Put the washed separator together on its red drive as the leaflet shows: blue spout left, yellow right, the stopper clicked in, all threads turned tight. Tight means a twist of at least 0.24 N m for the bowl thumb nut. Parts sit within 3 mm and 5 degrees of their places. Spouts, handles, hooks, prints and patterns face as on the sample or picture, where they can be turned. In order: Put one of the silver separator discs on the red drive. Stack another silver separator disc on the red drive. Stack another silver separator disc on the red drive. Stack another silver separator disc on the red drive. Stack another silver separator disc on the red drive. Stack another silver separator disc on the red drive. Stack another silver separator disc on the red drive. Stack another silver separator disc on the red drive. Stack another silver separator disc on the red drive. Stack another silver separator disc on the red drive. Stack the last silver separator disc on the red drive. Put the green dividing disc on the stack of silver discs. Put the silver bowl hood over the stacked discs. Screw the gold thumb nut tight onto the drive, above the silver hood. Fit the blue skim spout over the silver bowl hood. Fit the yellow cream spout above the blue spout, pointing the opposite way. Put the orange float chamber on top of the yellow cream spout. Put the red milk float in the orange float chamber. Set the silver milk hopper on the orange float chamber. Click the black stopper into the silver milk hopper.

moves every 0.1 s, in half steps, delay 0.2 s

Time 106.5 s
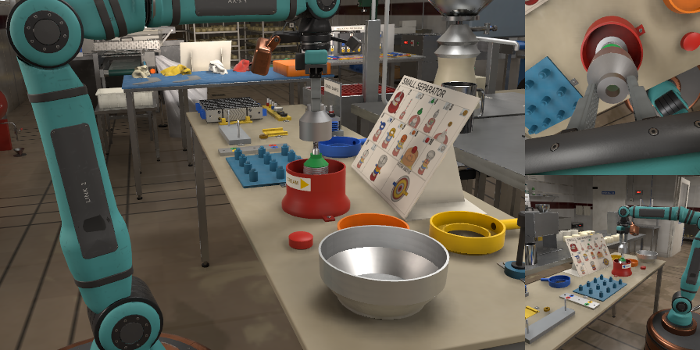C517 R530557546500600499491499400038

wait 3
R497496500
hold
hold
R499514501
R499532501
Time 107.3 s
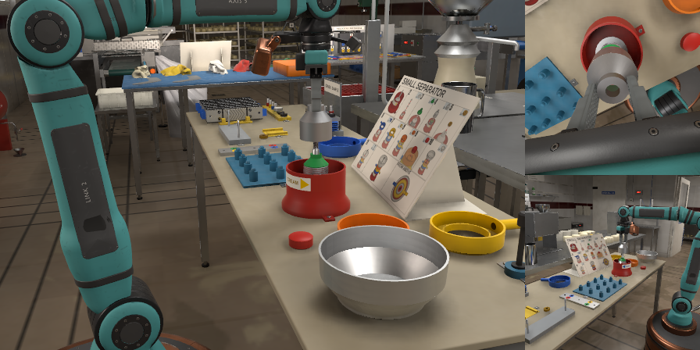C517 R530557546500600499491499400038

R499554501
R497566500
R497574500
R499574499
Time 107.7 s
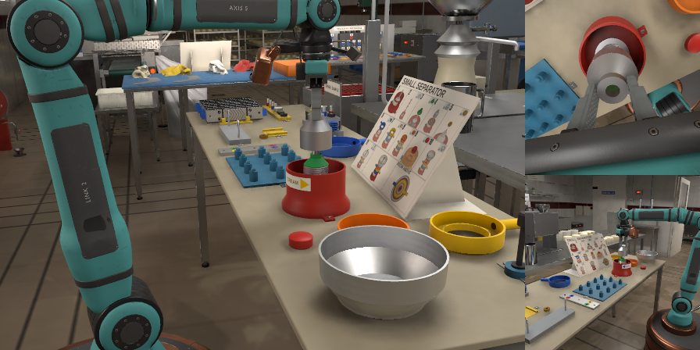C517 R530565547500600499491499400038

R499566499
R499554499
R496536499
R497522500
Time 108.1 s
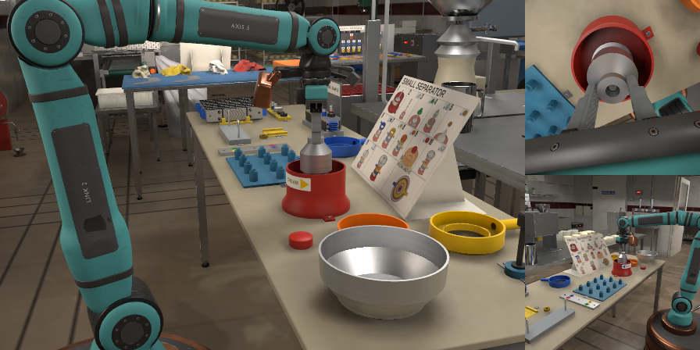C517 R530578547500600499491499400038

R497510500
R499502499
hold
hold
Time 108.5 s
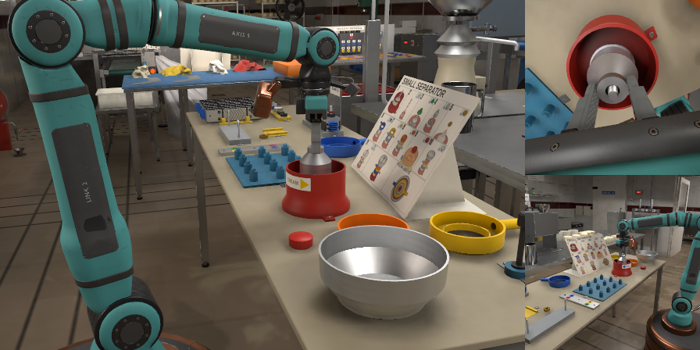C517 R530581547500600500491500400038

R499500499500500500516
hold
hold
hold
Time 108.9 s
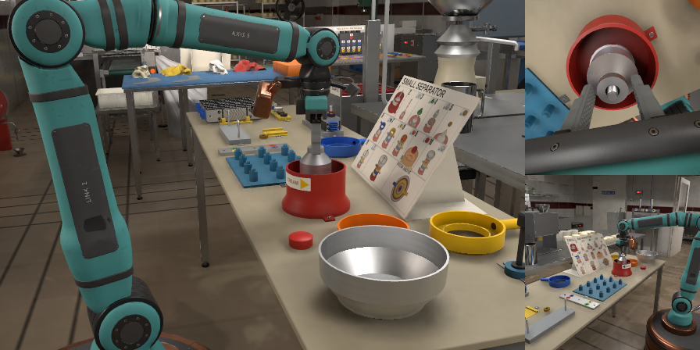C517 R530582546500600500491500400054

R497486500
R497468503
R494452523500502500500
R488448558500504500500
R482458595500506500500
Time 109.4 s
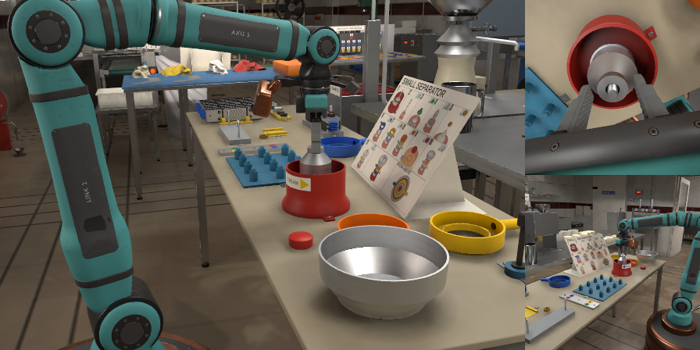C517 R530579547500600500491500400054

R478478619500508500500
R477494629501508499500
R475502633501508499500
R474504635503508500500
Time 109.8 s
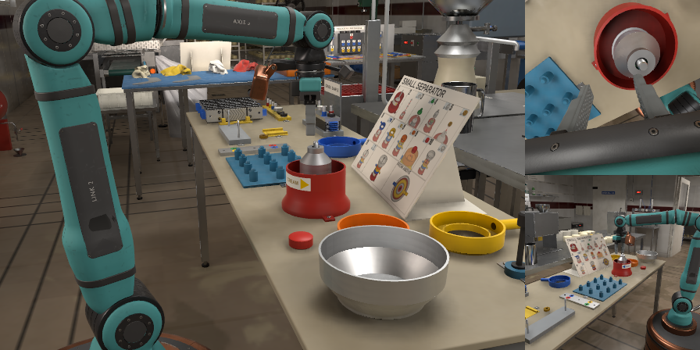C517 R527573563500600499487499401054

R474504635501508501500
R475504633501508501494
R475504633501508501500
R474504635503508500500
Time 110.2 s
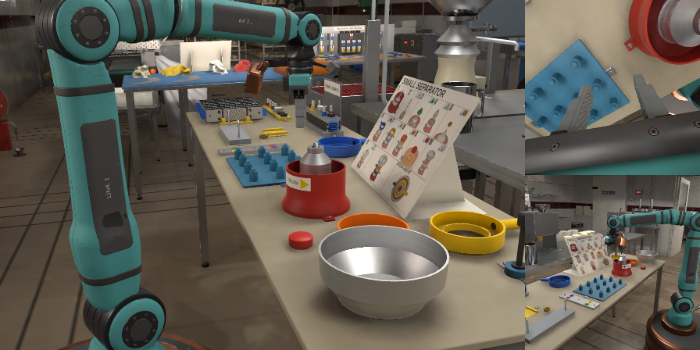C517 R523573587500600499482499402054

R474504635503508500500
R474506635503508500500
R475506633501508501500
R475504633500508500500
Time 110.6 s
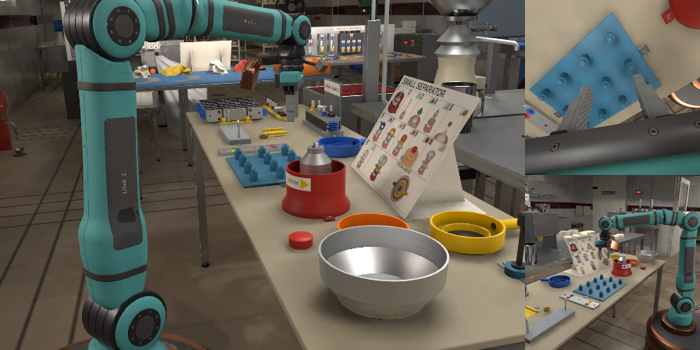C517 R519574611500600499477499403048

R475504633501508499500
R475504633503508500500
R477504632503508500500
R477504632501508501500
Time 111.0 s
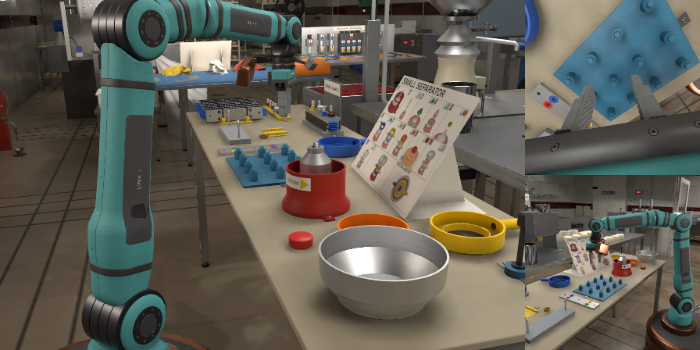C517 R514575634500600499472499404048

R477504632501508501500
R477504632503508500500
R477504632501508499500
R477504632501510499500
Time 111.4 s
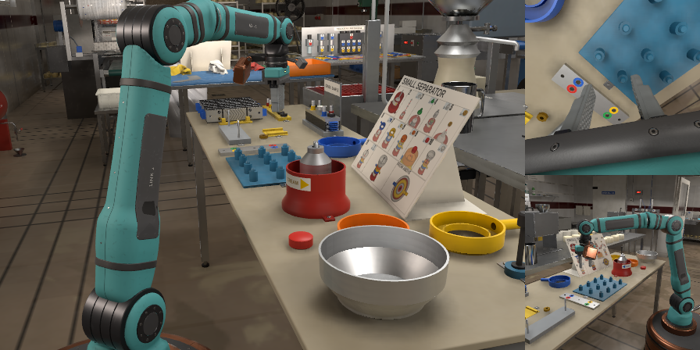C517 R510576658500600499467499406048

R477504632501508501500
R477502632501508501500
R475502630501508501500
R475504630501508499500
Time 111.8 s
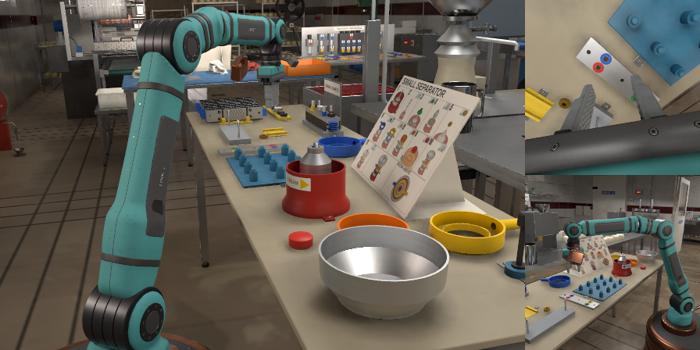C517 R506578682500600499462499408048

R475506630501508499500
R477518626501508499500
R478538619501508501500
R484568596501506501500
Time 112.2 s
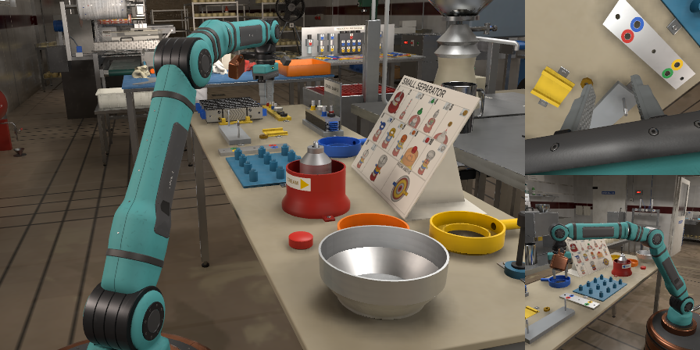C517 R502579705500600499457500410048

R489596568
R495602537501502499500
R497586514
R497556503
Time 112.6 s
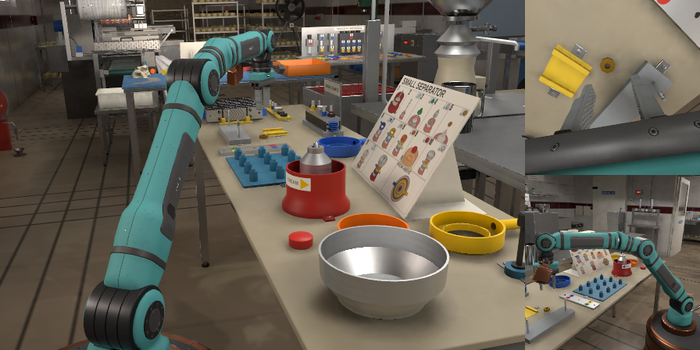C517 R499592722500600499454499411048

R499528499
hold
hold
hold
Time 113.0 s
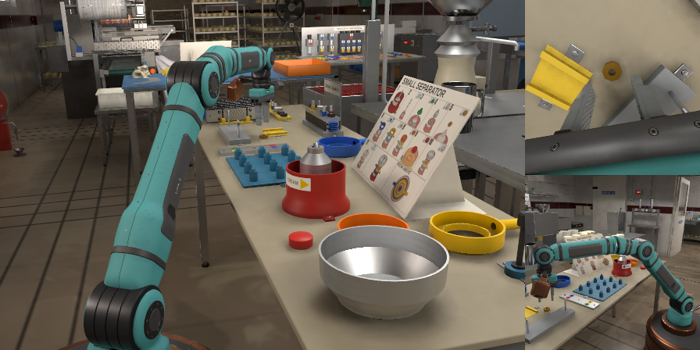C517 R499602723500600500454500411048

hold
hold
R499494496
R500494494
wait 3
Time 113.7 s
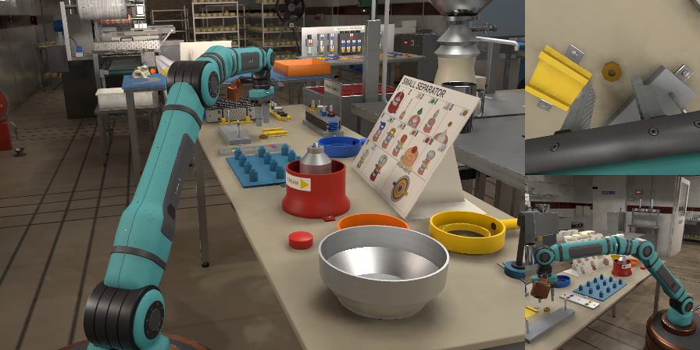C517 R499602723500600500454500411048

R500510497500496500500
R501526499500490500500
R503544497500484500500
R503552497500484500500
R501550499500488500500
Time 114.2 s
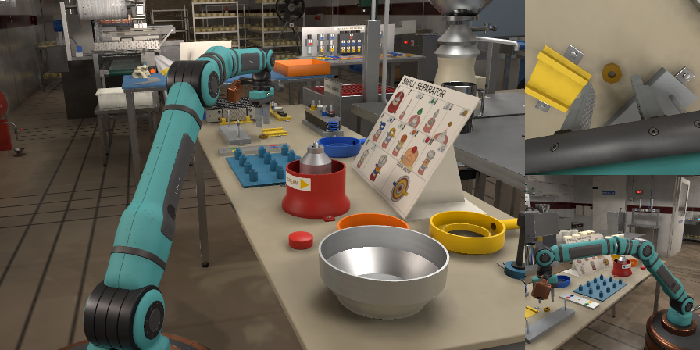C517 R499605723500600500457500410048

R500542497
R500526497501496501500
hold
hold
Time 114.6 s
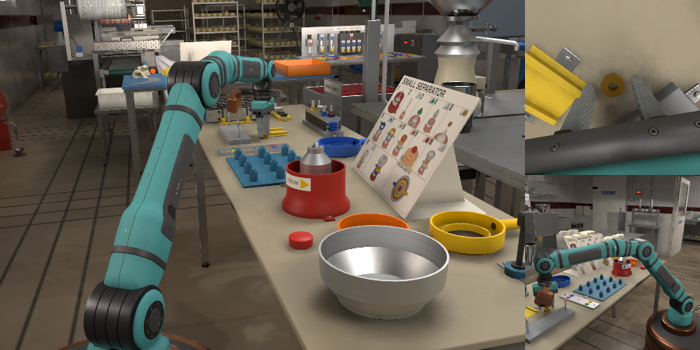C517 R499614723500600500463500407048

hold
R499496499500500500471
hold
hold
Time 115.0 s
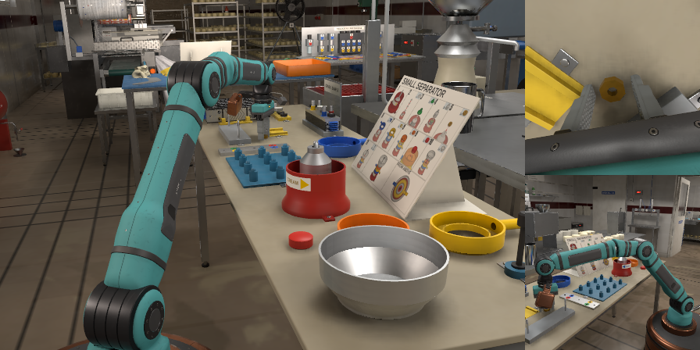C517 R499615723500600500464500407047

hold
R500494497
R500476497
R500450497
R500412497
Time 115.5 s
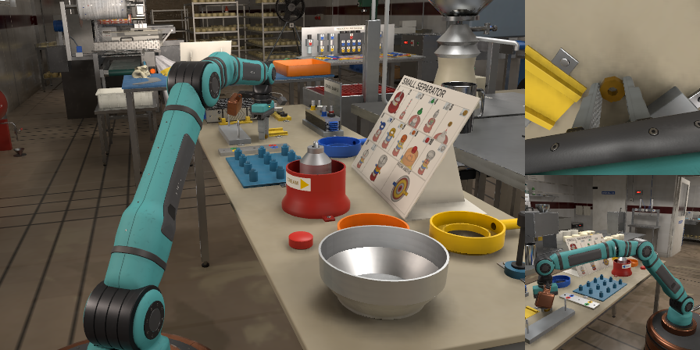C517 R499615723500600500464500407029

R500384494
R503370477
R507374456500496500500
R511396424500494500500
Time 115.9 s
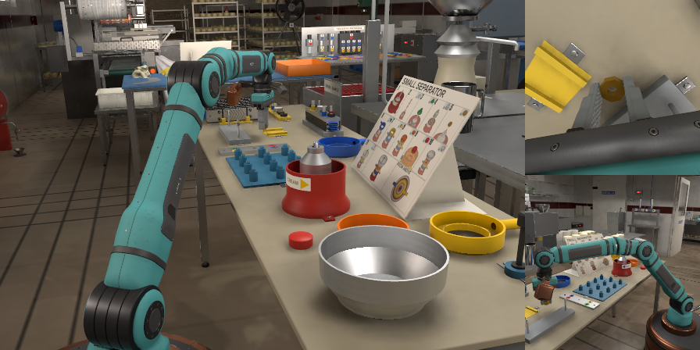C517 R500600723500600500464500407029

R516424395500490500500
R519452375500488500500
R522470367500488500500
R523480363499488499500
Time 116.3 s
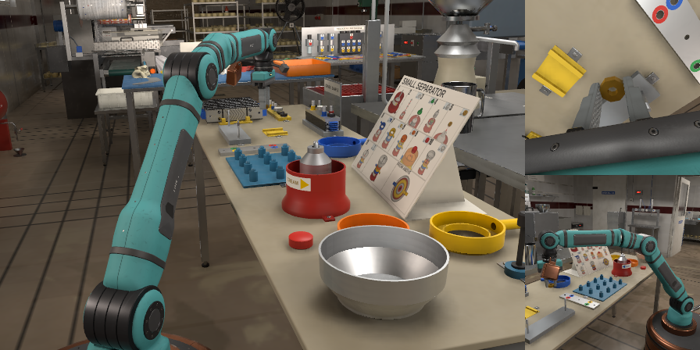C517 R502583709500600500468500405029

R523484363499488499500
R522484361500488500500
R522484361500488500500
R522484361500488500500
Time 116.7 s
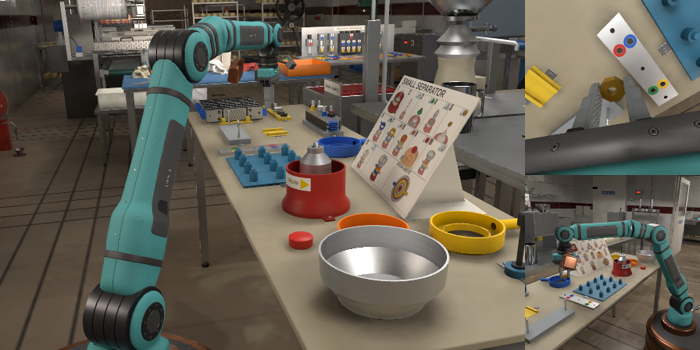C517 R506580686500600500475500403029

R522484361499488499500
R522484361497488500500
R520484363499488501500
R522482364500488500500
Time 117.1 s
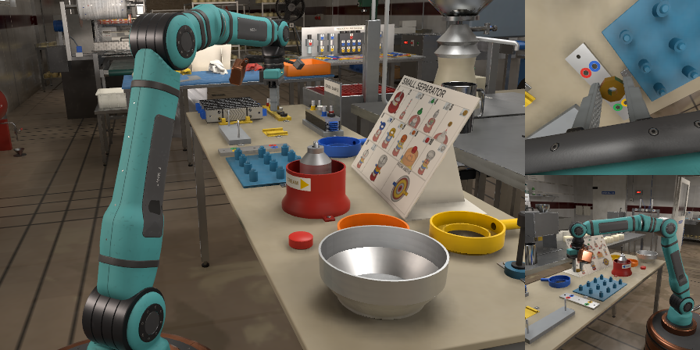C517 R510578662500600501483501401029

R523482363500488500500
R522482361499488499500
R522484361499488499500
R522484361499488499500
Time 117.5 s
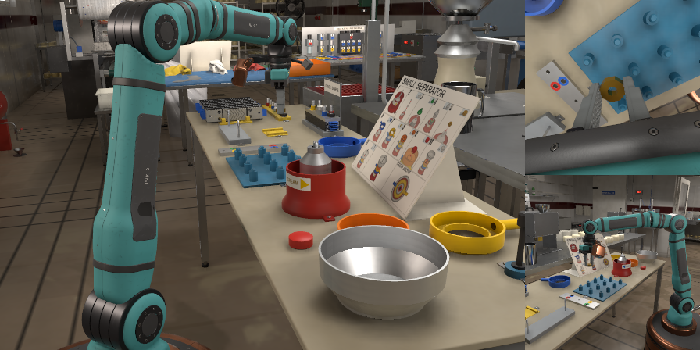C517 R514576638500600501491501400029

R523484363499488501500
R523484363499488501500
R522484364500488500500
R522484364499488499500
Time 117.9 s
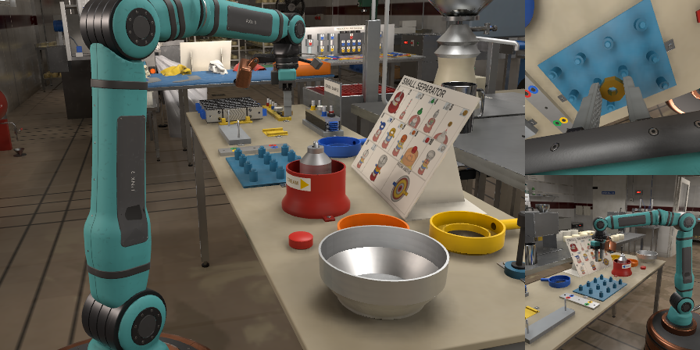C517 R518573614500600501498501400029

R523484363499488499500
R523486363497488500500
R522486361497486500500
R523488363499488499500
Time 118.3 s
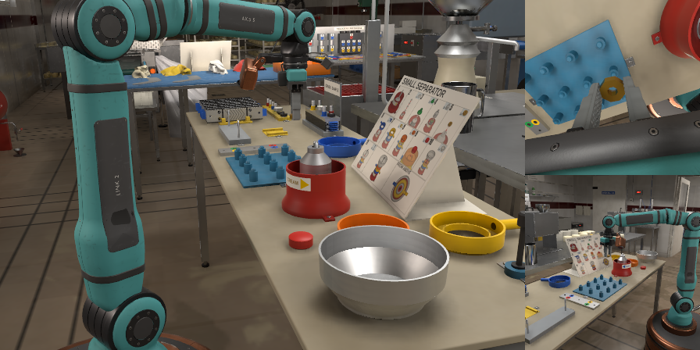C517 R522571590500600501506501400029

R523494363499488499500
R522504364499488499500
R522512370499488499500
R518514391499490499500
